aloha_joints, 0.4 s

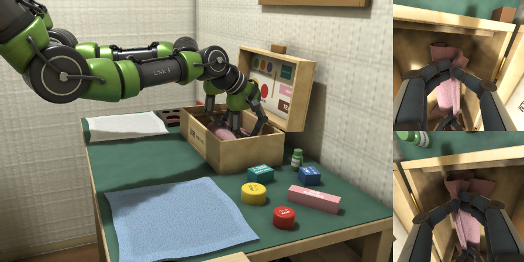R joints -15 26 67 -18 -41 -158, 732 -81 58, 24 0 -97, -97 -1 -24, 0, tips 0 -6 141, 12 9 144, -12 10 145. L joints -15 26 67 -18 -42 -158, 734 84 60, 25 0 -97, 97 0 25, 0, tips 0 -4 141, 12 -21 145, -12 -21 145. Torso joints 634. Base. Camera 299 -868 397, 32 89 -34, 94 -34 0
[-0.254, 0.461, 1.173, -0.315, -0.725, -2.752, 0.00, 0.000, -0.004, 0.141, 0.012, -0.021, 0.145, -0.012, -0.021, 0.145, -0.258, 0.460, 1.170, -0.307, -0.721, -2.759, 0.00, 0.000, -0.006, 0.141, 0.012, 0.009, 0.144, -0.012, 0.010, 0.145, 0.634, 0.000, 0.000, 0.000]

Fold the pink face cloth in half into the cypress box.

[-0.254, 0.473, 1.121, -0.340, -0.680, -2.728, 0.00, 0.000, -0.024, 0.125, 0.012, 0.000, 0.136, -0.012, 0.000, 0.137, -0.257, 0.472, 1.122, -0.326, -0.681, -2.741, 0.00, 0.000, 0.015, 0.128, 0.012, -0.009, 0.135, -0.012, -0.010, 0.134, 0.634, 0.000, 0.000, 0.000]
